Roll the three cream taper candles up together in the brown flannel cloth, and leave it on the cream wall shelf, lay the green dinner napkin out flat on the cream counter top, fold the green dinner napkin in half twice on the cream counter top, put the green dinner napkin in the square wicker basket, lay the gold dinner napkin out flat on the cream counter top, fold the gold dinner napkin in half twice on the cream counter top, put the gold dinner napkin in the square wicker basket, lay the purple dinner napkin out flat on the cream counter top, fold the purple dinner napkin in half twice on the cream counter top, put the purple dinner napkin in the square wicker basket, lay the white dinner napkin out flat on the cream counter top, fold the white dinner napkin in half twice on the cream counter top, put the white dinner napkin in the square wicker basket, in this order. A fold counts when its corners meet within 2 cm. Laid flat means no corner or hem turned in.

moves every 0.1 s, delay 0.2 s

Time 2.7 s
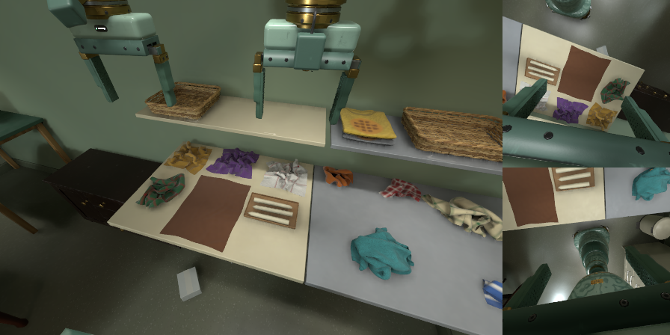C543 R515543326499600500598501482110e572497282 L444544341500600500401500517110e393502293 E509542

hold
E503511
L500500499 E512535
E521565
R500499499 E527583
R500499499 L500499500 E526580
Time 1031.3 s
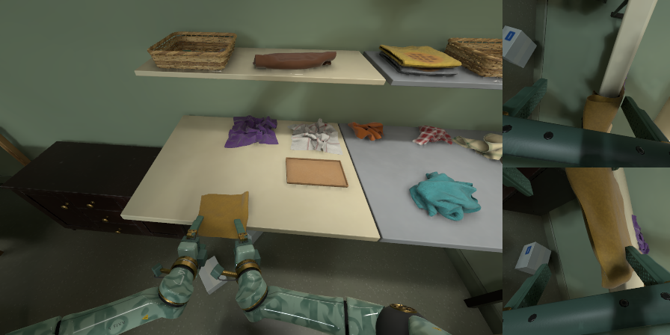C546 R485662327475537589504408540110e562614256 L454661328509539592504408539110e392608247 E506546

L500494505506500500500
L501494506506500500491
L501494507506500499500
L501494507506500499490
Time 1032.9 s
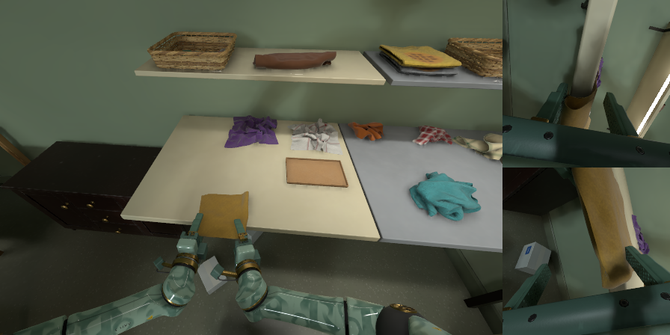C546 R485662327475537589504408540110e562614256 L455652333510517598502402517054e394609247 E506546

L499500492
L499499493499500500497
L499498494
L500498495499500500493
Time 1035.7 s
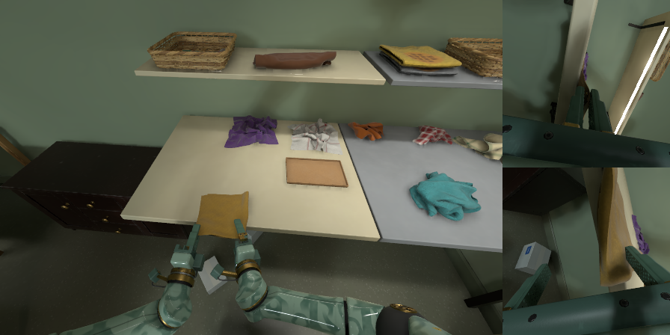C546 R485662327475537589504408540110e562614256 L454647325511504599500400504009e393609242 E506546

L500500498
L500500498501500500500
L500500497
L500500496501500500500
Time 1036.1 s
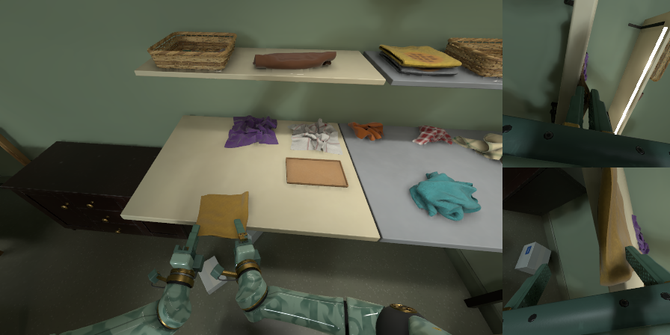C546 R485662327475537589504408540110e562614256 L454647325511503599500400503009e393609242 E506546

L500500495
L499500495501500500500
L499499495
L499500496501500500500
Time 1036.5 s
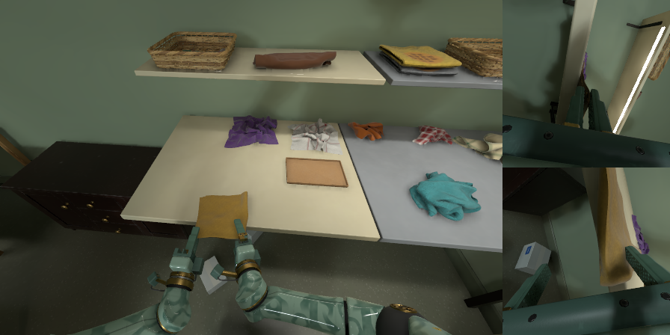C546 R485662327475537589504408540110e562614256 L454647323511502599500400502009e393609241 E506546

L500500497501500500500
R500501500 L500500498501500500500
hold
L500500499
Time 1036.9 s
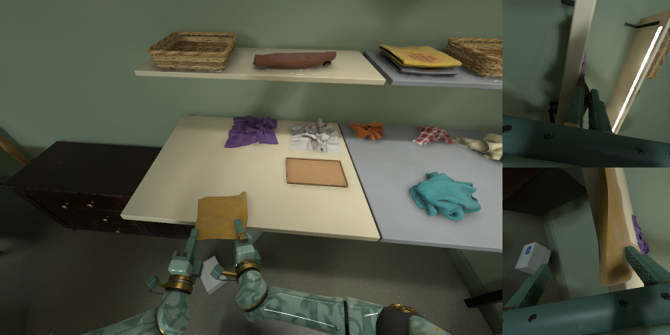C546 R485662326475537589504408540110e562614256 L453647322511501599500400501009e393609240 E506546

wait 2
L501499500500500500508
L501498500500500500514
L502497500499500500500
L503496500499500500506
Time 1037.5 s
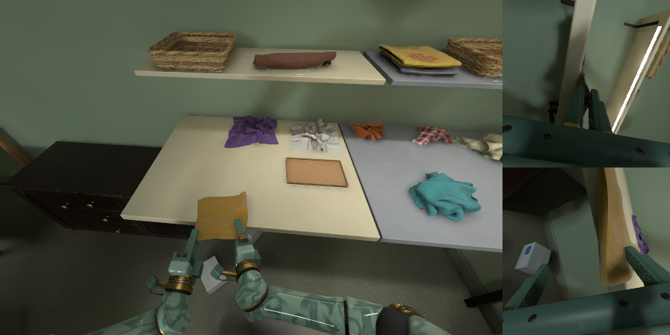C546 R485662327475537589504408540110e562614256 L454647321511500599500400500017e393609240 E506546

L503496501499500500500
L503497501498500500506
L503497501
L502498501499500500500
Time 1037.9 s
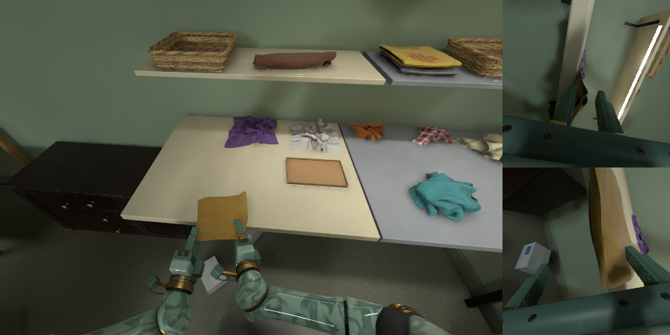C546 R485662327475537589504408540110e562614256 L455646322511502599500400502029e393609240 E506546

L501499502499500500500
L500500503498500501500
L500501503
L501501504498500500500
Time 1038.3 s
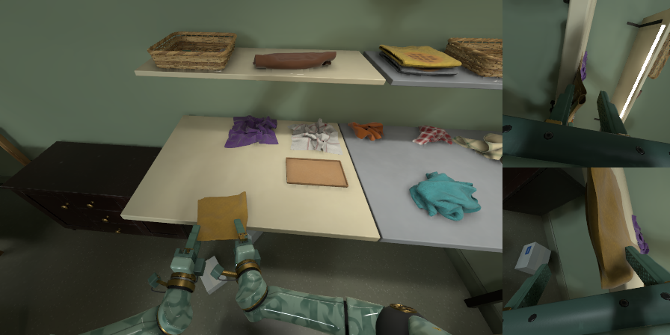C546 R485662327475537589504408540110e562614256 L456645322511504599500400504035e393609240 E506546

L501501504
L500500503499500500500
L500500501
hold
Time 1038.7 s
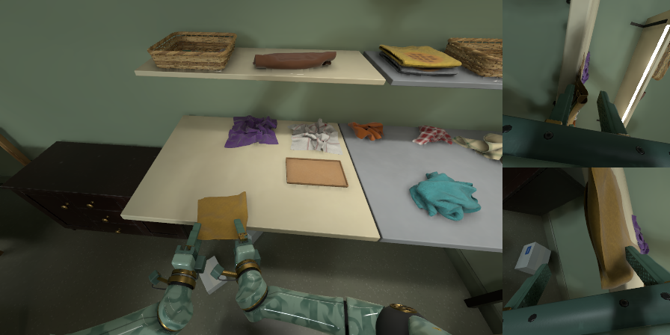C546 R485662327475537589504408540110e562614256 L456645324511506599501400506035e393609241 E506546

hold
hold
L500505500502500500505
L500511499504500500510
L500518499505500499500
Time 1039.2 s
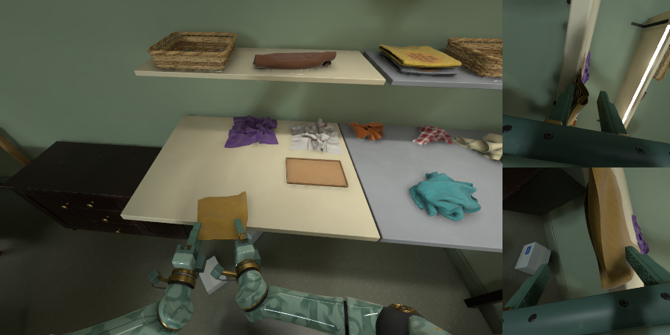C546 R485662327475537589504408540110e562614256 L456646324511507599501400507035e393609241 E506546

L500523499505500499505
L500523498505500500500
L500520498505500500505
L500515499506500499500
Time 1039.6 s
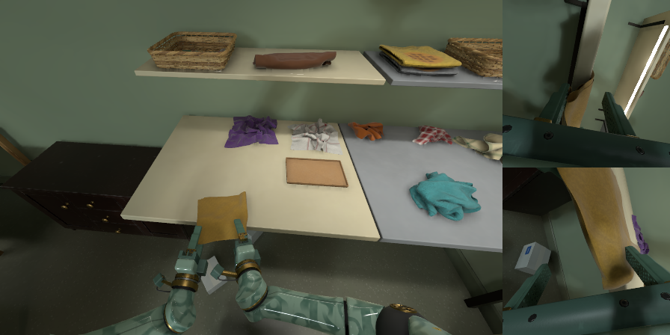C546 R485662327475537589504408540110e562614256 L456653324511500599500400500050e398612242 E506546

L500511501506500499505
L501508501505499500500
L501506501505499500505
L500506501505500499500
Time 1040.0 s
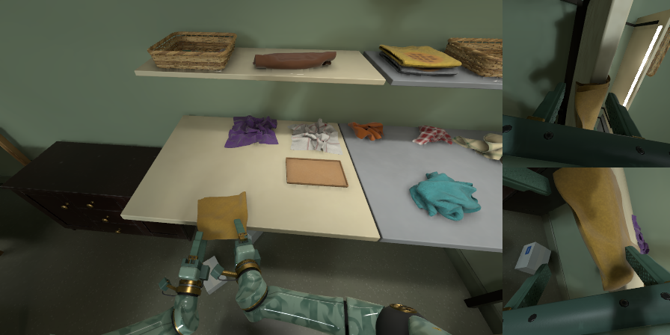C546 R485662327475537589504408540110e562614256 L456660324511491599499400491060e405615243 E506546

L500507502504500499505
L500508503504500500500
L500509503503500500505
L501510503502500500500
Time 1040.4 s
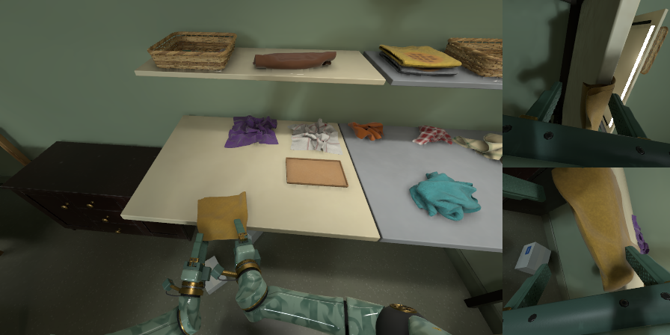C546 R485662327475537589504408540110e562614256 L456663324510483598498401483070e412617244 E506546

L501511504502500500505
L500510504502500500500
L500509504502500500505
L501506503
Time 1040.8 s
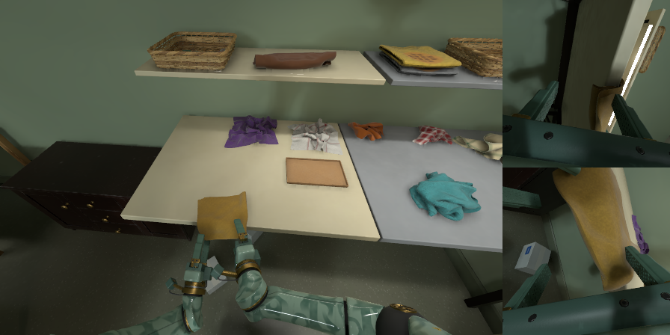C546 R485662327475537589504408540110e562614256 L456667326511479597498402479080e419619247 E506546

L501504502501500500500
hold
hold
hold
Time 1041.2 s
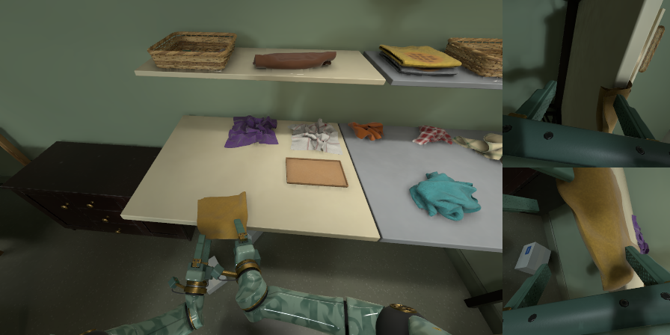C546 R485662327475537589504408540110e562614256 L456670327511476597498403476085e426619250 E506546

hold
hold
L503497496500500500508
L505493492500500500515
L506489490
